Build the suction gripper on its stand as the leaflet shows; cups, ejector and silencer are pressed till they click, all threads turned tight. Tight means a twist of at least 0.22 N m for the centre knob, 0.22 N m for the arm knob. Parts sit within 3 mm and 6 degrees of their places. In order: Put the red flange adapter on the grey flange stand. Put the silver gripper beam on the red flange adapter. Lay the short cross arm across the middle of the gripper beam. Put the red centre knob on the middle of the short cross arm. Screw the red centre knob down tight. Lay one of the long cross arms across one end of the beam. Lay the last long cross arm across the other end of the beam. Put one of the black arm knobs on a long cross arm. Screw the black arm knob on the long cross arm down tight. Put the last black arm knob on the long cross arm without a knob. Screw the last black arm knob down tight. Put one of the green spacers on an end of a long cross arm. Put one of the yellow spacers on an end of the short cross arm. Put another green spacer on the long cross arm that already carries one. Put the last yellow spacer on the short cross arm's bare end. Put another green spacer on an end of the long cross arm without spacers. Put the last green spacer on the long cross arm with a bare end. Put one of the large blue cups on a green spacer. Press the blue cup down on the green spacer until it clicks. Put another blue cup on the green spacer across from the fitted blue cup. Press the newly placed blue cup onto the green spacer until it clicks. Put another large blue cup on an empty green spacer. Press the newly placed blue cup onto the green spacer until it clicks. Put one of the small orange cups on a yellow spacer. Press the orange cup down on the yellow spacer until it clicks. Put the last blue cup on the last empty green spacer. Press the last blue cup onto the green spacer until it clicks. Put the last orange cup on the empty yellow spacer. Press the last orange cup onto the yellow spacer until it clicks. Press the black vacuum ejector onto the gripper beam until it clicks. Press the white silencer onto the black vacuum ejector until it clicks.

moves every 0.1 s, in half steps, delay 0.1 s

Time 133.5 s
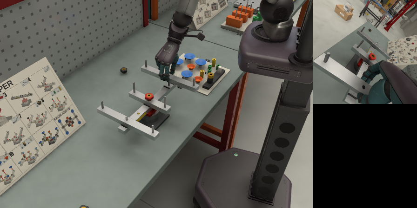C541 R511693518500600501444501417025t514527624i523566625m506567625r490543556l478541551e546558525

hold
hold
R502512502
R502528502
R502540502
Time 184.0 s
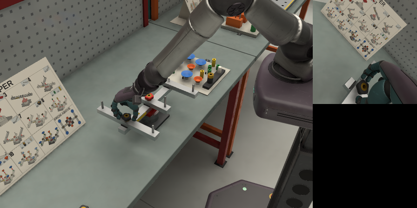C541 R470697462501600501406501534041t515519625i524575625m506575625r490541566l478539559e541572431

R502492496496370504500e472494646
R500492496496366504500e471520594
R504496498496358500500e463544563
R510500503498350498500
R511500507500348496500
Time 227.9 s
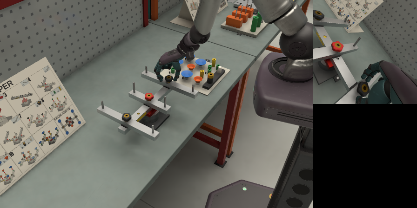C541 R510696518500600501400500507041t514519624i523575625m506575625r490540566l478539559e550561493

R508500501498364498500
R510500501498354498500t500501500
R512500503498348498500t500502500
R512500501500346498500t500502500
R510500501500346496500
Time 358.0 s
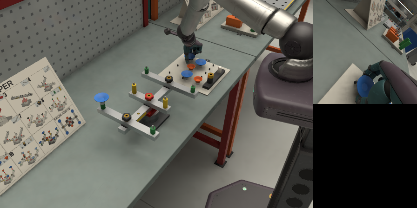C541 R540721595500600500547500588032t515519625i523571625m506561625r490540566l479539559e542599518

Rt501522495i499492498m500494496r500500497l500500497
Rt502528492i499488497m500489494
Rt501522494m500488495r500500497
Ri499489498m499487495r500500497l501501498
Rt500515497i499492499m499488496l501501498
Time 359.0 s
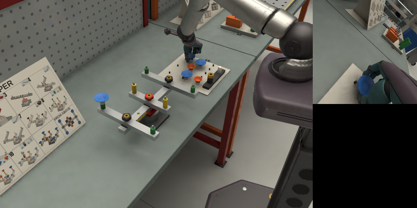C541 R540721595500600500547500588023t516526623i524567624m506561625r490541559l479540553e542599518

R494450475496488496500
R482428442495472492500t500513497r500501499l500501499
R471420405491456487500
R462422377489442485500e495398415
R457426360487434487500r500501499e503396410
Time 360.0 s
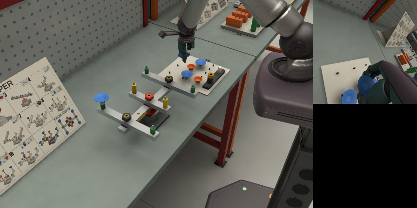C541 R529698560513599493491508599022t515526623i524567625m506561625r490543556l478541551e543569493

R456446344486428501500
R456448342486426505500
R456452342486426505500
R456454340485426507500
R456456342487426509500
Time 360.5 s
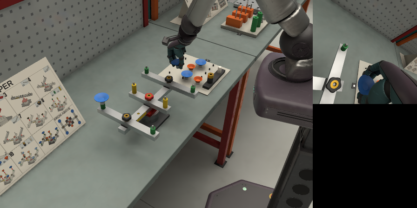C541 R520689532517598492449516585021t515527623i524567624m506561625r490543556l478541551e552555478

R456458340487426511500
R456460340489426511500
R456464340489426513500e540474471
R457466338491426515500e527482460
R457472336493424515500e516490451
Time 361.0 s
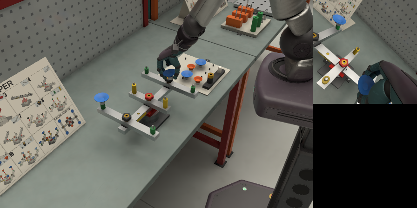C541 R511680501515599492414517548021t515527623i524567624m506561625r490543556l478541551e563546472

R457476336495424518500
R457482336497424518500t502519495i498490497
R459492338498424520500
R460510342502426522500
R463532353504430522500t501517496i499492498
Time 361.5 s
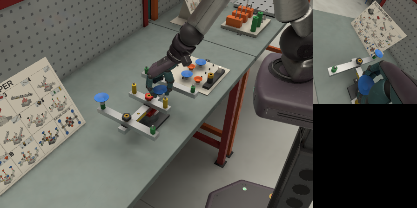C541 R500676466507600495400507493021t516527623i524566624m506561624r490543556l478541551e565545463

R471554387505446518500t501519495i499491498
R482568426505466514500e430558426
R493556465e446548444
R499534488502492506500t501516496i498493498m499489495
Rt500512498i498495499m500491496
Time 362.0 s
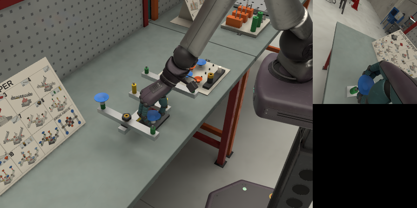C541 R494685445497600499409497460021t516527623i524566624m506561624r490543556l478541551e553554450

hold
hold
R502498500
hold
R502500500500502494500
R502502500501502492500
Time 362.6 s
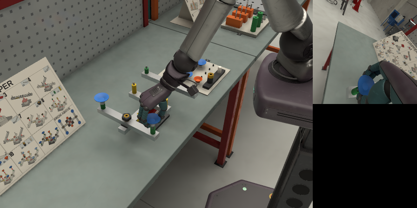C541 R494687444496600499409496458023t516525624i523567624m506560624r490543556l478541551e551555448

R502506500501502492500
R502510502
R502512502
R502514502
hold
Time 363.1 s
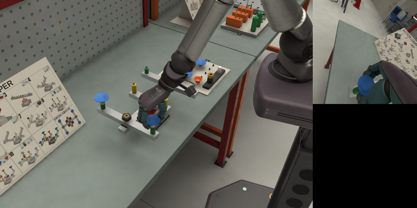C541 R494689444500600500409500459023t516525624i523567624m506560624r490543556l478541551e550556449

hold
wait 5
R504500502
hold
hold
hold
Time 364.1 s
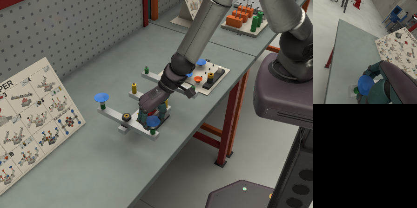C541 R494690444500600500409500459023t516525624i523567624m506560624r490543556l478541551e549557449

hold
R504502500
R504506500t500511498i500496500m499494498
Rt500504499i500499500m500498499
R502504502t500499500i500501500m500501500
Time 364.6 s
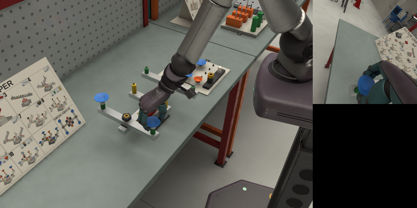C541 R494691444500600500409500459024t516525624i523567625m506560624r490543556l478541551e549557448

Rt500497500i500503500m501503500
Rt500495500i500505500m500505500
Rt500482500i500519500m500523500r500500503l500499501
Ri500516501m500522501r500499504l501498505
Rt500490500i500510500r500498507l500499504
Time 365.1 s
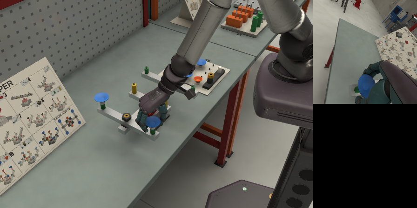C541 R494691445500600500409500459049t515513624i524580625m507575625r490543557l478541552e548558448

Ri500502500r500499504l500499503
Rr500501503l500500502
Rr500500502
Rl501500502
Rr500500502
Rr500500502l500500502
Rr500499501
Rr500499501
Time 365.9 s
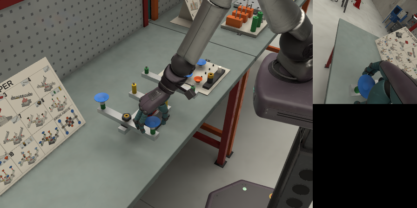C541 R494691445500600500409500459063t515507624i524585625m507585625r490541566l478540559e548558448

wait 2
R502478500
R502458500
R500444500
R492448497
R465464485
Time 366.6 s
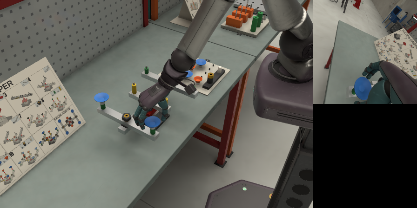C541 R494685444500600499409500459063t515507624i524585625m507585625r490540566l478540559e552554451

R442482473
R446500476
R465514485
R486518495
R496518498
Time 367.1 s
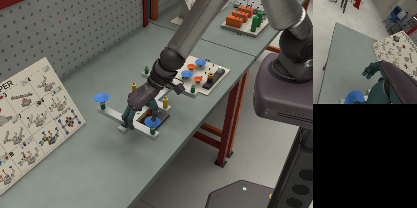C541 R485684441500600500409500459063t515507624i524585625m507585625r490540566l478540559e551554454

R498520498
R498524498
R500520498
R506520500t500502501
R508518505t500503501
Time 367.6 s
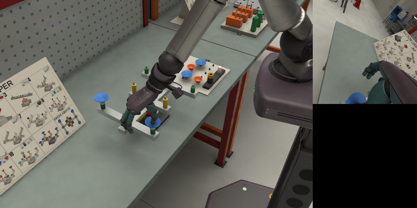C541 R485686440500600500409500459065t515505624i524585625m507585625r490540566l478540559e548557452

R509518509500500502500t500504501
R505516510t501505501
R503512510
R504498506t500504501e503500488
R508482505t499504501e514488495
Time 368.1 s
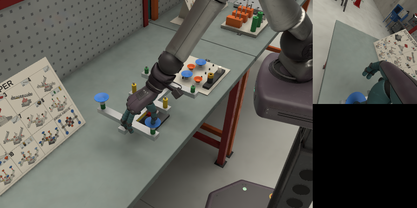C541 R485686440501600501409502459064t516507624i524585625m507585625r490540566l478540559e549557453

R519472508t498504501e526478498
R533466513e534472503
R548476522t500499499e530476498
R556496526t500501499i500494500m500495500
R544522522
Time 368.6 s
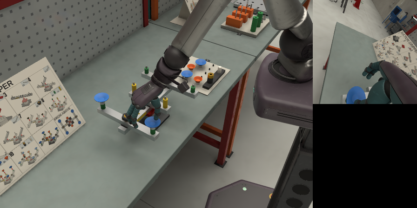C541 R490683443500600500409500459060t515510625i524585625m507585625r490540566l478540559e553553453

R527538512t500504500m500495500
R513534507t500505500i500495500m500495500
Ri500495500m500495500
Rt500499500m500495500
Rt500497500i500496500m500495500
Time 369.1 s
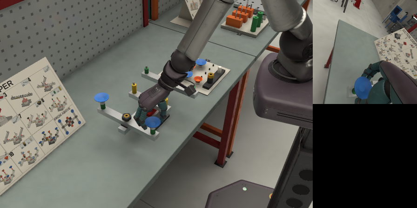C541 R494688445500600500409500459047t515515624i524576625m507577625r490540566l478540559e551555450

Ri500501500m500495500
Ri500501500m500495500
Rt500505500i500499500m500499499
Rt501511499i500495499m500497498r500500498l501500499
Rt501516498i499493499m499494498r500500497l501500497
Ri499493499
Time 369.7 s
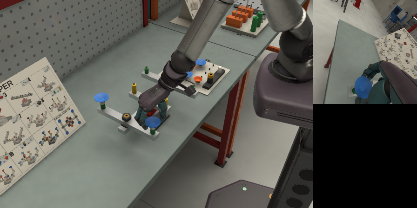C541 R494688445500600500409500459042t515517624i524575625m507573625r490540565l479540559e551555449

R502494500t500513498i499492499m499492498r500500497
R502490500i499492499m500492498r500500497l500500498
Rl500500498
Rt501513498r500500497l500501498
Rl501501498
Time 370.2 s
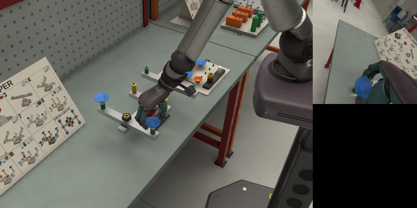C541 R494688444500600500409500459039t515518624i523574625m506571625r491540561l479540555e551555450

Rr500501497l500501498
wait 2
Rt500507499i500496500m500496499
Rt500501500i500499500m500499500r500499501l500500501
Rt500498500i500502500m500502500
Rt500496500i500504500m500504500
